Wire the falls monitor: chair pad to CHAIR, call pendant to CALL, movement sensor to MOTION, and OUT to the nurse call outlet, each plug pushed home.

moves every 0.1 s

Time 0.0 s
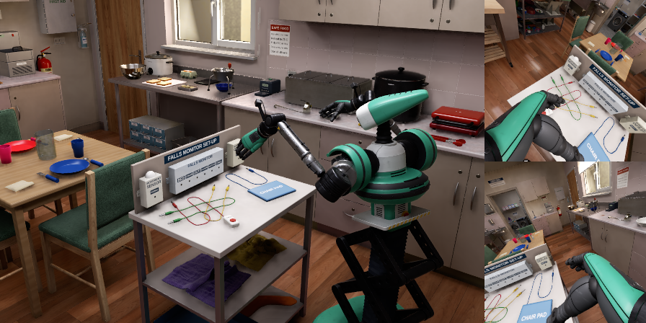C522 R605660805423561478470495595096t515488623i521606624m504606625r487607622l472604602e708693808 L509661698505557582588458524096t515512623i521394624m504394625r487393622l472396602e579666610

hold
R500496499e503494500 L501497499
R501489499e509483497 L501490499e502488497
R502480498501500500500e513471494 L501481498e503477495
R502473498e513465493 L501474498501500501500e502471495
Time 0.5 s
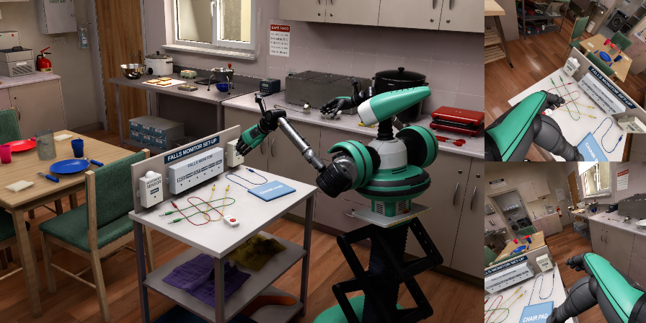C522 R606654804423561479469495595096t515488623i521606624m504606625r487607622l472604602e710687807 L510655697505557582588458524096t515512623i521394624m504394625r487393622l472396602e579661609

R502471499e509465494 L501471498e499470496
R500473500e507468494 L500472500e498471497
R499477501e507471494 L499477501e498472497
R499480502e507474494 L499480501e499473497
R500480502e506475494 L500480501e499473497
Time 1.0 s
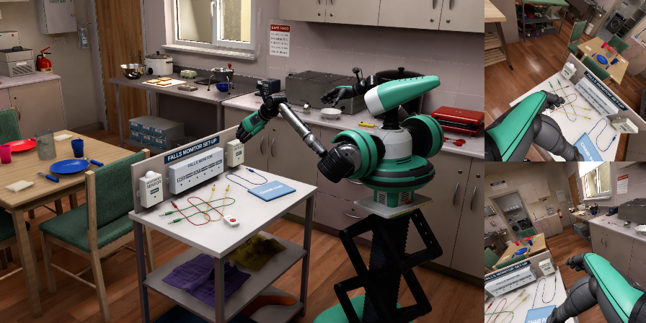C522 R606641804424561479469495595096t515488623i521606624m504606625r487607622l472604602e714670804 L510642697505557582588459524096t515512623i521394624m504394625r487393622l472396602e579646607

R500483501e507476494 L500482501500500499500e499473497
R499491501499500500500e508482495 L500489502499500499500e500479498
L499497501e500489499
hold
L499500501
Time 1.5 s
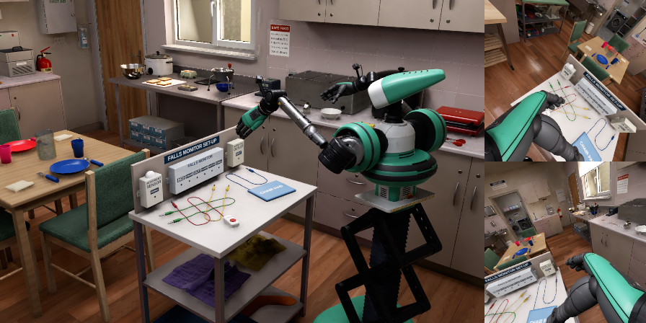C522 R605638804424561478469496595096t515488623i521606624m504606625r487607622l472604602e717662802 L509638698505558582588458524096t515512623i521394624m504394625r487393622l472396602e579638606

hold
hold
B502499497
B509497488
B520494475
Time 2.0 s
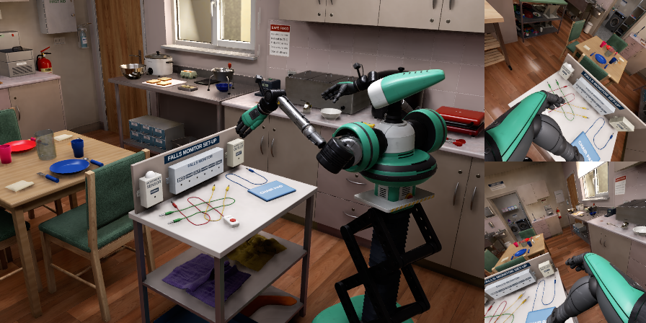C522 R608637806423561480471495596096t515488623i521606624m504606625r487607622l472604602e718662802 L509638702507557582588458522096t515512623i521394624m504394625r487393622l472396602e577638608

B528491465
B531489461
B528490465
R502499500 B520493475
B509497487
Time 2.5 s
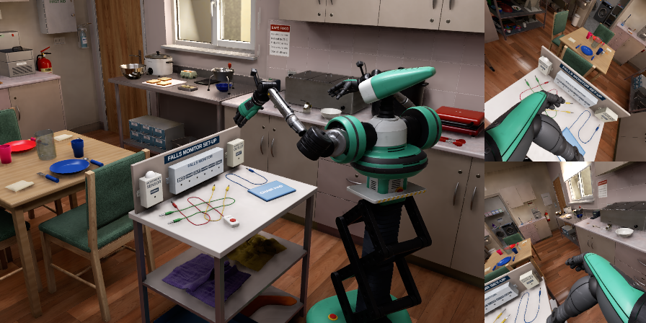C522 R618638829421561488482496598096t515488623i521606624m504606625r487607622l472604602e727662809 L508639737516558580590458512096t515512623i521394624m504394625r487393622l472396602e565638633

B507499490
B514498483
B525496471
B531495464
B532494464
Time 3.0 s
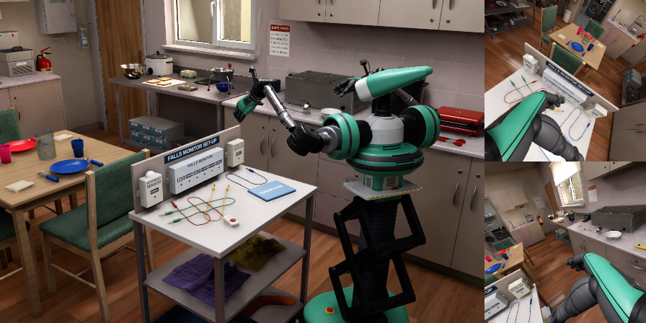C522 R624637837421561495490495599096t515488623i521606624m504606625r487607622l472604602e733662811 L508638753522557579591458505096t515512623i521394624m504394625r487393622l472396602e557638649

B527495470
B517497481
hold
hold
hold
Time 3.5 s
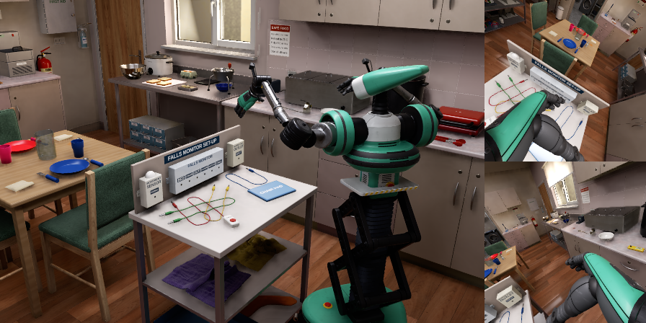C522 R630637846420561499496495600096t515488623i521606624m504606625r487607622l472604602e737662814 L509638769527557577591458500096t515512623i521394624m504394625r487393622l472396602e551638663

hold
hold
hold
hold
hold
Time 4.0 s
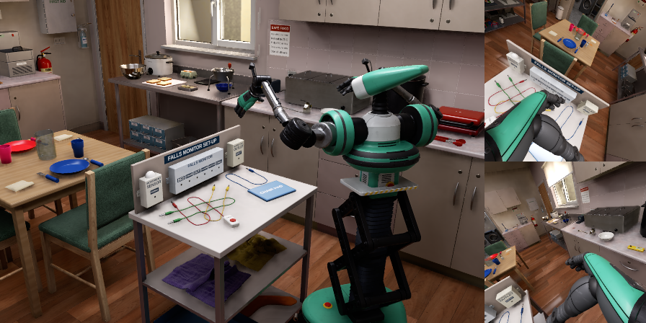C522 R630638847421561499496496600096t515488623i521606624m504606625r487607622l472604602e737662814 L509638770527558577591458500096t515512623i521394624m504394625r487393622l472396602e551638663

R500499498
Li499500500m500504500
Li498500500m500524497r500516501l500505502
Li496500500m501550480r500543492l502529507
Li495500500m502554456r502562465l506558491
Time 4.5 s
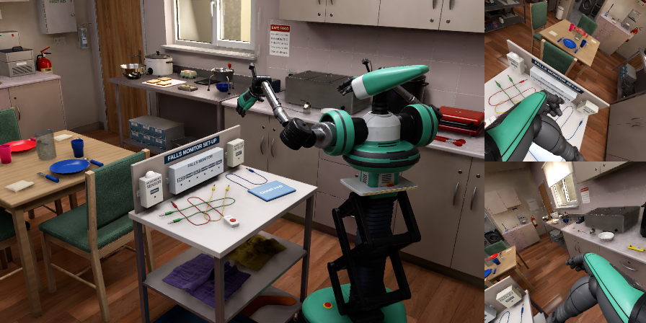C522 R630638847421561499496496600096t515488623i521606624m504606625r487607622l472604602e737662814 L509638770527558577591458500083t515512623i518395624m505435613r487426618l473416609e551638663

Lm502533457r503547448l507557463
Lm501511475l505531455
Lm500502493r501503481l501506468
Lm500501495l500500490
Lt500499501i500502501r500499496l500500495
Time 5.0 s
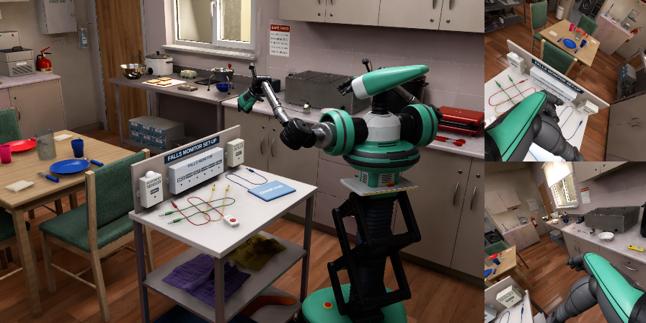C522 R630638847421561499496496600096t515488623i521606624m504606625r487607622l472604602e737662814 L509638770527558577591458500071t515512623i515396624m506456576r490461569l479462562e551638663

L499506500499500501500t500493501i500507501
L497514501t500488502i500512501
L494524502498501502500t500486501i500512497
L491533503497501504500i500511491
L489541503495501505500i500511484
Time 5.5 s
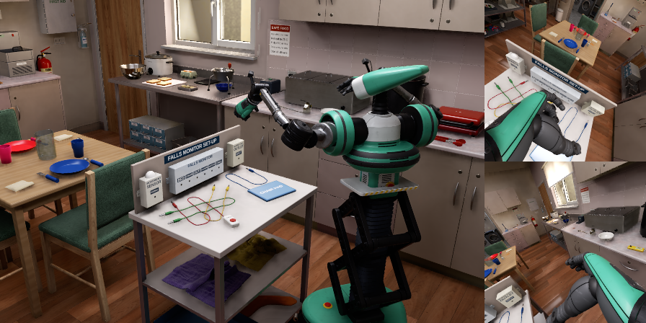C522 R630638847421561499496496600096t515488623i521606624m504606625r487607622l472604602e737662814 L506648770526561575592461500047t515497626i515413622m506456574r490460566l478461559e552639662

L488546504495501505500t500499497i501511486
L488549504495501505500t500494492i501510491
L488550504495501505500t500489484i501510497
L487551503494501506500t500490484i500506499
L487551503494501506500t501491489i501505500
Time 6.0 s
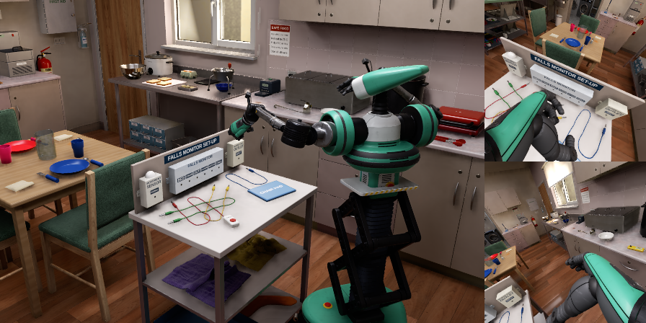C522 R630638847421561499496496600096t515488623i521606624m504606625r487607622l472604602e737662814 L499674772521570568595470501027t516485610i517430607m506456574r490460566l478461559e551638663

L487551504495501505500t501491496i500503500
L487551504495501505500t501491499i500501500e486503512
L487551504495501506500t500497499i501504499m500500499r500500499
L486550504494501506500t500503500i500501500m501500500
L486550504494501506500t500499500m500500501
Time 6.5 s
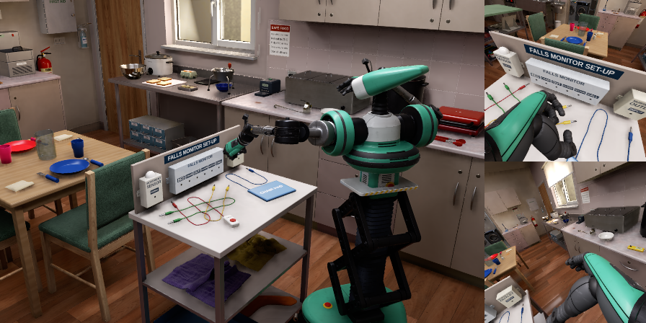C522 R630638847421561499496496600096t515488623i521606624m504606625r487607622l472604602e737663814 L491703774516579559598480501018t517478606i518434607m507456574r490460566l478461559e543638670

L487551504495501506500t501497501m500500501
L484548505495501506500t501496500
L478544506495501506500t500497499i500504499m500500499
L472539508494500506500t500492497i501509497m500500497r500500498l501499498
L467535510494500506500t499500500i500501500m499500500r500500501l501500500
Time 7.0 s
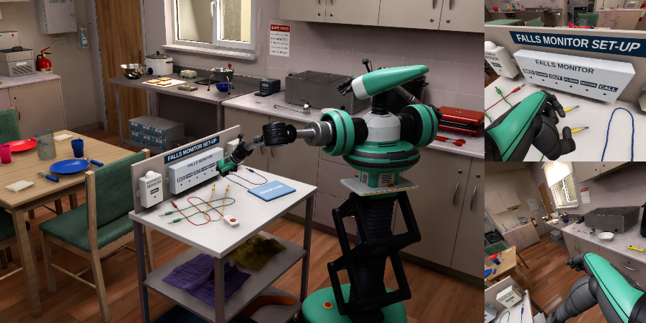C522 R630638847421561499496496600096t515488623i521606624m504606625r487607622l472604602e737663814 L480727777509586551600490500008t517470605i518439606m506457573r490460565l479461558e533646681

L466532511495501506500t500501501i499496501m500500501r500500501l500500501
L467530510495501506500
L472527508495500505500
L478522507496500504500
L484515505497500504500
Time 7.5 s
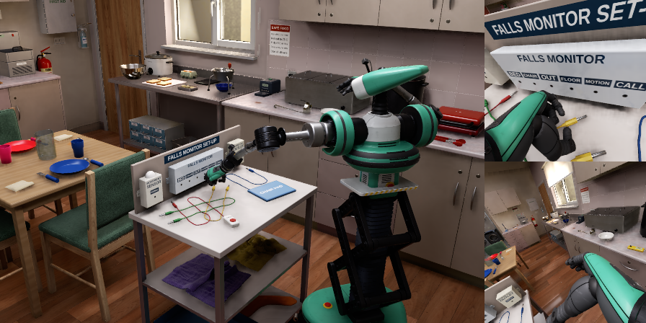C522 R630638847421561499496496600096t515488623i521606624m504606625r487607622l472604602e737663814 L466742781503590544600498498013t517473606i517433607m506457574r490460566l478461560e526655695

L490509503
L495505501
L498503501
L499501500499500501500
hold
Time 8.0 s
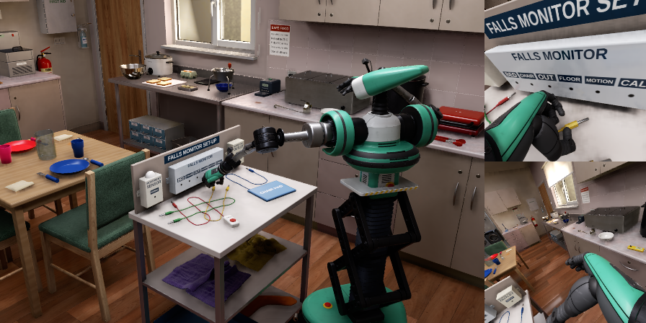C522 R630638847421561499496496600096t515488623i521606624m504606625r487607622l472604602e737663814 L464744782501591543600500498013t517473606i517433607m506457574r490460566l478461560e525657699

hold
hold
L499501500
L499503500
L499505500
L500505500
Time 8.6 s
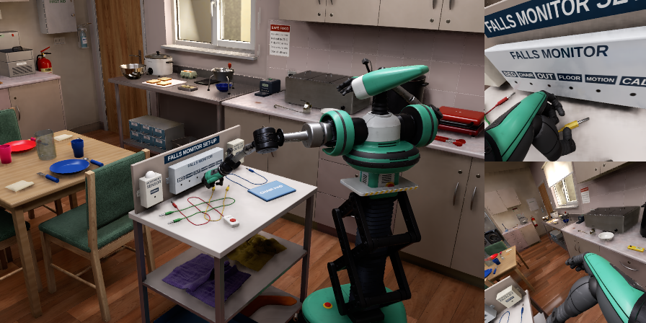C522 R630638847421561499496496600096t515488623i521606624m504606625r487607622l472604602e737663814 L463746782501591542600500498013t517473606i517433607m506457574r490460566l478461560e525657699

L500505500
L499505500500501500500
L499505500
L499504500
L499504501
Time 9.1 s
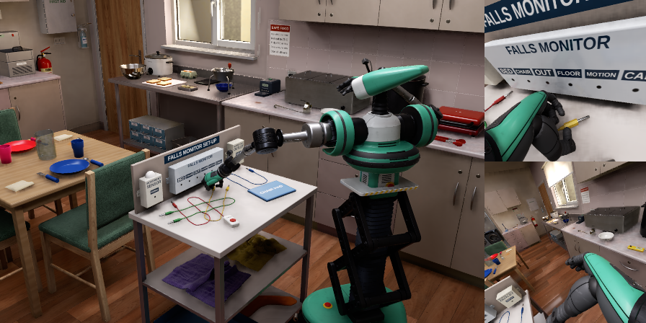C522 R630638847421561499496496600096t515488623i521606624m504606625r487607622l472604602e737663814 L463749782501591542600500497013t517473606i517433607m506457574r490460566l478461560e525658701

L499505501
L499505500
L499505500
L500504500501501500500
L500505500
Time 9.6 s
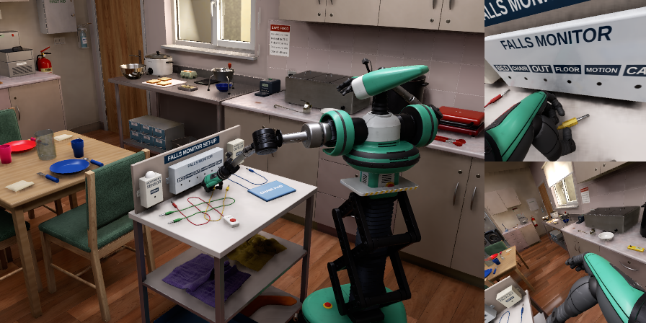C522 R630638847421561499496496600096t515488623i521606624m504606625r487607622l472604602e737663814 L462751782502590543600500496013t517473606i517433607m506457574r490460566l478461560e524660702

L500505499500500500500
L500505500
L500504500
L500504500
L500505500
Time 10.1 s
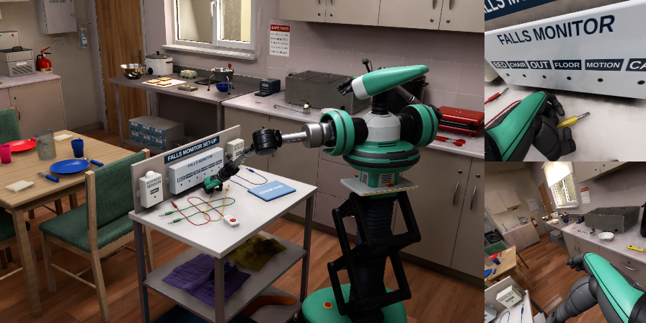C522 R630638847421561499496496600096t515488623i521606624m504606625r487607622l472604602e737663814 L462753782501590543600500497013t517473606i517433607m506457574r490460566l478461560e524661703

L500500500
hold
hold
hold
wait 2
Lt500498500i500502500
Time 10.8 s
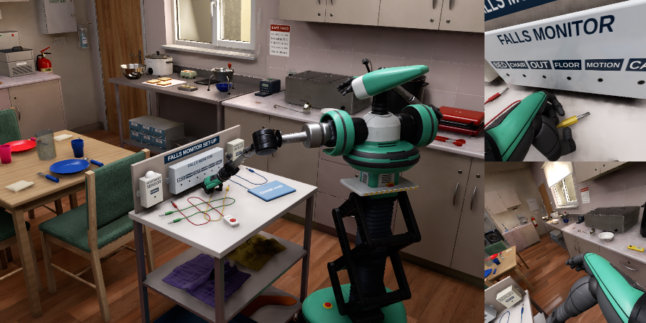C522 R630638847421561499496496600096t515488623i521606624m504606625r487607622l472604602e737663814 L462753782501590543600500497013t517473606i517433607m506457574r490460566l478461560e524661703

L501501500t500495500i500505500
hold
L500501500i501505500
Li501505500
Lt500499500
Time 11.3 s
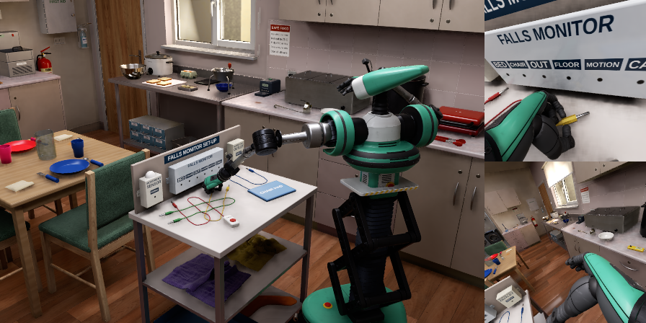C522 R630638847421561499496496600096t515488623i521606624m504606625r487607622l472604602e737663814 L462753782501590543600500497005t518468606i519440608m506457574r490460566l478461560e524661703

Lt500498500i500505500
Lt500501500i499500500
Lt500494497i501505497m500500499r500500498l500500499
Lt501488494i502511493m500500497r500500497l501500497
L500501500t502484492i503515491
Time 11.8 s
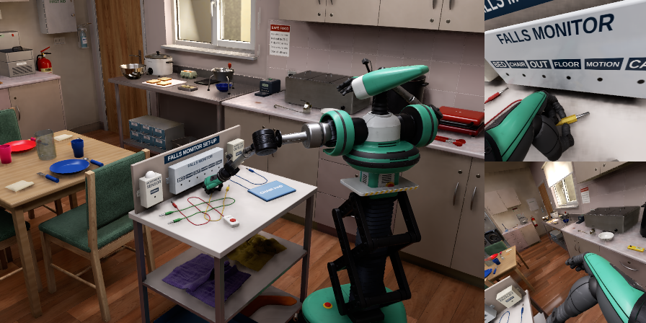C522 R630638847421561499496496600096t515488623i521606624m504606625r487607622l472604602e737663814 L462754782501590543600500497001t518466605i519443606m506456572r490460564l479461558e524661703

Lt501489495i502510495m500500497r500500497l501499497
L500500500t500493497i501508497m500500497r500500497
L500495500t500494498i501507498m500500497r500500497l500500498
L500490500t501492496i502509496m500500497r500500497l500500498
L499485499500497500500t501493497i502508496m500500497l500500498
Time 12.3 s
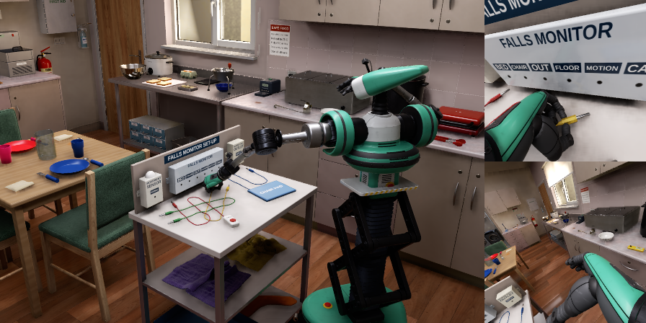C522 R630638847421561499496496600096t515488623i521606624m504606625r487607622l472604602e737663814 L462751782501591542600500497001t518466606i519443608m507456568r490460560l479460554e524660702

L499484497500494500500m500500497r500499497l500499498
L499484495500490500500m500500497l500499498
L498487494500486500500m500500497l500499498
L498490493500483500500m500499498r499499499
L497491492500482500500
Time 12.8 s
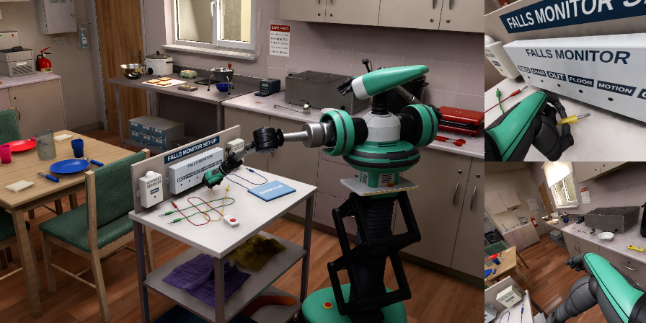C522 R630638847421561499496496600096t515488623i521606624m504606625r487607622l472604602e737663814 L461744779491590542598500520002t518466606i520443608m507456563r490459557l478459551e525657700

L497492491500481500500
L497493491500480500500r500499499l500499499
L498494492499480500500
L498494492499480500500
L497494492500481500500r500499500
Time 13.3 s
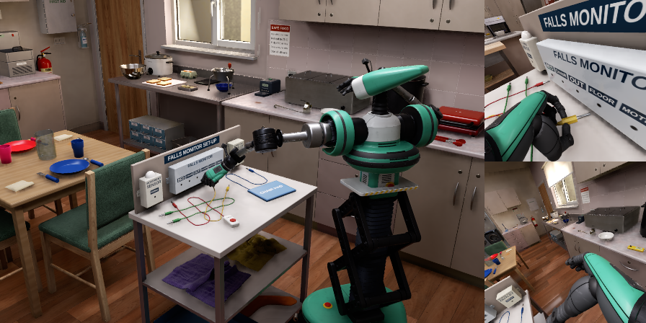C522 R630638847421561499496496600096t515488623i521606624m504606625r487607622l472604602e737663814 L460741774479591537587500550002t518466606i520443608m507455563r490458556l478458551e524658702

L497494492500481500500
L497494491500480500500
L497494492499480500500
L497494493499483500500
L498495495500486500500
